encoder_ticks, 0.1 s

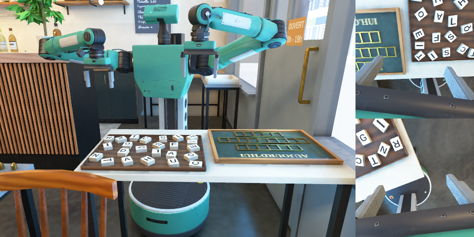R joints 107 47 -87 120 -73 97 -106, 468 -180 253, 0 0 -100, 0 -100 0, 110. L joints 126 54 -105 107 114 -98 52, 518 289 319, 0 0 -100, 0 -100 0, 110. Torso joints 566. Base. Camera 1429 446 429, -92 -25 -30, -26 97 -1
3260,2580,1060,3409,1222,3156,846,110,3484,2668,852,3268,3345,933,2636,110,566,0,0,2048

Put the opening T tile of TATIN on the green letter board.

3261,2578,1060,3409,1222,3156,848,110,3484,2670,852,3269,3345,932,2635,110,566,3,-45,2047
